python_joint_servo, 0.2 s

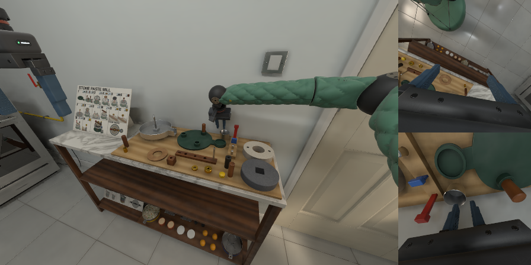R joints 108 30 -105 101 -97 84 -96, 831 -76 88, 31 -17 -94, 25 96 -9, 26. L joints 156 74 -108 135 136 -110 66, 375 346 354, 0 0 -100, 0 100 0, 110. Torso joints 444. Camera 149 8 447, 86 5 -51, 6 -100 0
right.servo_j([1.886, 0.531, -1.839, 1.759, -1.689, 1.460, -1.677])
right.gripper.move(0.026)
left.servo_j([2.722, 1.298, -1.877, 2.350, 2.368, -1.912, 1.147])
left.gripper.move(0.110)
torso.move(0.444)

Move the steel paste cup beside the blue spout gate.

right.servo_j([1.877, 0.531, -1.843, 1.761, -1.698, 1.454, -1.673])
